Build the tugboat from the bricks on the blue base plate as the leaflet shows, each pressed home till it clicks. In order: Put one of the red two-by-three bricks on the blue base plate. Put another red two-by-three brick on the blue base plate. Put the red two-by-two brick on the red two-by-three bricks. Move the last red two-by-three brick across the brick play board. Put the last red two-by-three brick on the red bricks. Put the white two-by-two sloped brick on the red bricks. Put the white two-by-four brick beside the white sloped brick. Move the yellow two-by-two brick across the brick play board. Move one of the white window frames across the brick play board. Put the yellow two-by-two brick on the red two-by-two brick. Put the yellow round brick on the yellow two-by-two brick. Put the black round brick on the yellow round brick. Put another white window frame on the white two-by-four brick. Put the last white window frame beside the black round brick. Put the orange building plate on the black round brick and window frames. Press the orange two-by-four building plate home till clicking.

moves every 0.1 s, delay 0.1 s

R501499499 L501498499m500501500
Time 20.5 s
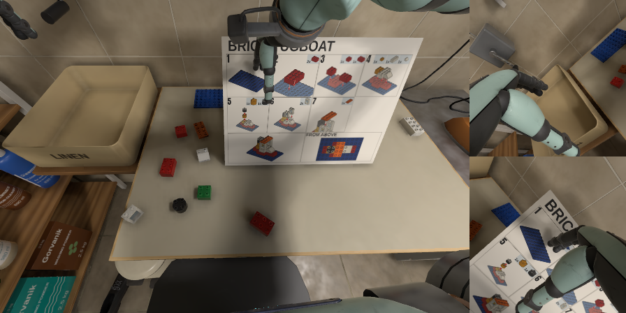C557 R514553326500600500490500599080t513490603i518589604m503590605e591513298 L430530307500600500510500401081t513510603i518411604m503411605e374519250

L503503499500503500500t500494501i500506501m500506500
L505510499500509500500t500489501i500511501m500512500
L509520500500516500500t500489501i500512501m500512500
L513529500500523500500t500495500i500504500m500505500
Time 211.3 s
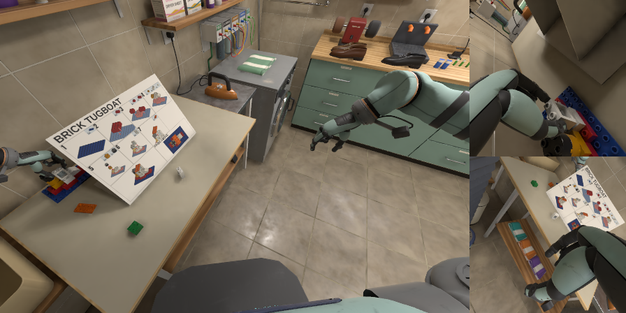C550 R564596337500600499400500507031t512509604i513569605m505537562e626552277 L344630342499600500454500411016t513481604i513443605m505462553e376570268

hold
L502497498
hold
hold
L501499499
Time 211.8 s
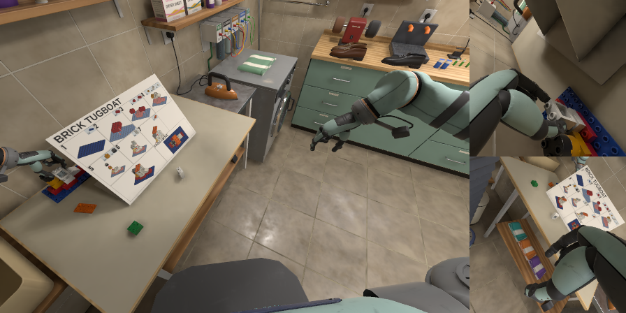C550 R564596337500600499400500507031t512509604i513569605m505537562e626552277 L344630342499600500454500411016t513481604i513443605m505462553e375569267

hold
L501499499
L501500499
L501501499
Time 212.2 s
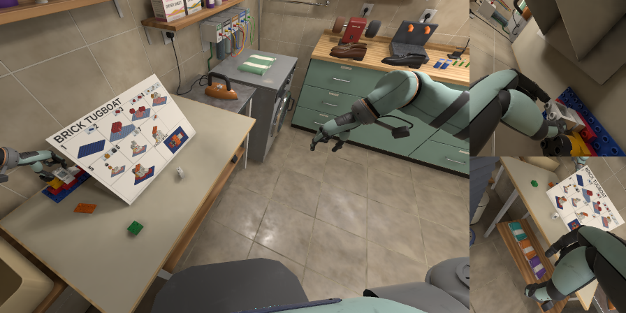C550 R564596337500600499400500507031t512509604i513569605m505537562e626552277 L344630342499600500454500411016t513481604i513443605m505462553e375570267

L500501499
L500501499
L501501499
hold
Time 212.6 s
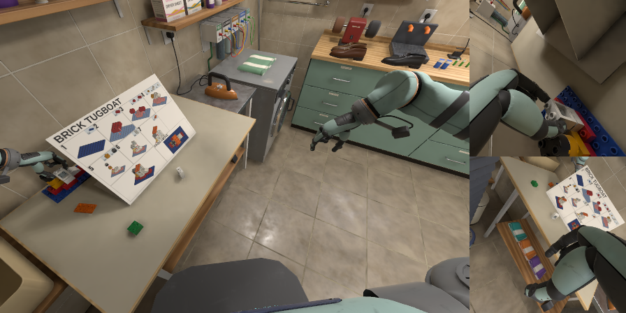C550 R564596337500600499400500507031t512509604i513569605m505537562e626552277 L344632342499600500454500411016t513481604i513443605m505462553e376570268

hold
hold
L500501499t502480494i503519494
Lt503470489i504528489
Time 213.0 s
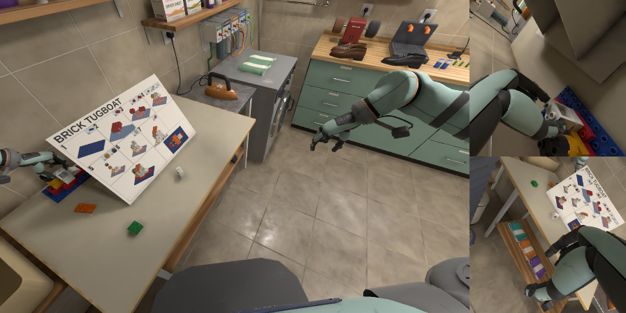C550 R564596337500600499400500507031t512509604i513569605m505537562e626552277 L344632342499600500454500411016t513481604i513443605m505462553e376570269

L501502499t504468488i505529487
L501504499i504530487
L501504499i504531486
L501503499
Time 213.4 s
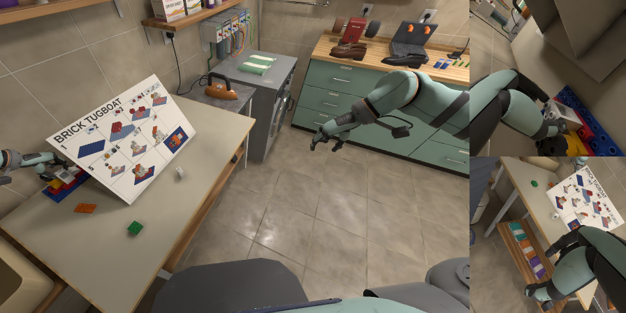C550 R564596337500600499400500507031t512509604i513569605m505537562e626552277 L344633342499600500454500411015t513481604i512443605m505463553e377571269

hold
hold
L501501499t501483495i502516495
L501499499t500499500i499500500
Lt500501500i500499500
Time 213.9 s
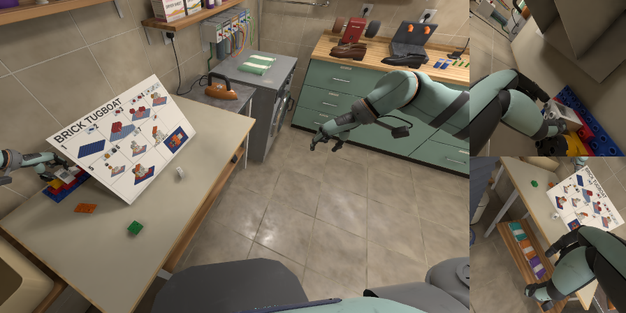C550 R564596337500600499400500507031t512509604i513569605m505537562e626552277 L344633343499600500454500411016t513481604i513443605m505463553e377571270

Lt500501500i500498500
L501498498t500501500i500498500
Lt500502500i500498500
L501497499t500507500i500493500m500501503
